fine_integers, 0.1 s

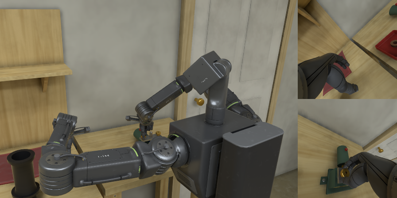R 532 -27 98, 0 0 -100, 77 -64 0, 17, tips 9 24 104, 21 54 105, 5 54 105, -8 36 47, -18 35 42. L 488 377 149, 0 0 -100, -99 11 0, 54, tips 13 -6 105, 20 -73 106, 5 -73 106, -8 -34 56, -18 -33 50. Base. Camera -557 687 777, 78 -53 -35, -55 -83 3
53153,-2728,9840,-28468,-13268,-67,1691,948,2448,10396,2108,5371,10451,527,5426,10513,-830,3642,4676,-1827,3525,4226,48790,37747,14861,20993,-23360,90,5413,1290,-592,10460,1958,-7259,10572,550,-7271,10552,-848,-3394,5574,-1760,-3278,4998,0,0,0

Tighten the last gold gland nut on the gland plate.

53139,-2741,9863,-28474,-13253,-63,196,2142,5443,8988,1800,4036,9945,456,3995,9889,-839,3662,4670,-1774,3451,4284,48780,37763,14871,20996,-23364,89,5398,1288,-641,10463,1953,-7193,10573,545,-7202,10552,-852,-3396,5494,-1731,-3281,5012,-5,2,3
